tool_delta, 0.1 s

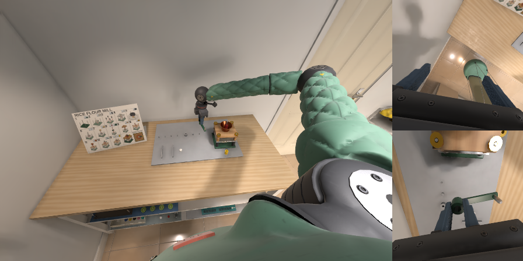R 36 594 685, -1 100 0, 34 0 -94, 22. L -730 179 146, 0 100 0, 90 0 44, 110. Base. Head -26 45. Camera 812, 0 71 71, 100 0 0

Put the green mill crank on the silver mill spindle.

R542515483499501463478 L500500500 B500500500
